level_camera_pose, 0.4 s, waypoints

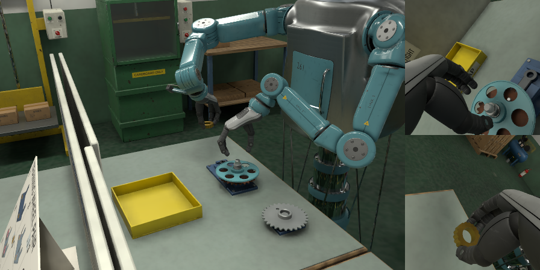R 1 495 1258, 0 100 1, 63 -1 78, 35, tips 14 22 124, 21 73 125, 4 71 124. L 90 499 1045, 0 100 0, 99 0 13, 52, tips 15 -13 124, 21 -80 126, 4 -81 125. Base. Camera 624, -1 39 92, 100 3 0
R500624564500600501563499578035t500500500i500500500m500500500 L522625511500600500599500513052t500500500i500500500m500500500 B500500500

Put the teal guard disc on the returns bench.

R500624564500600501563499578020t502519495i499486497m500494498 L522638511500600500599500513053i500499500
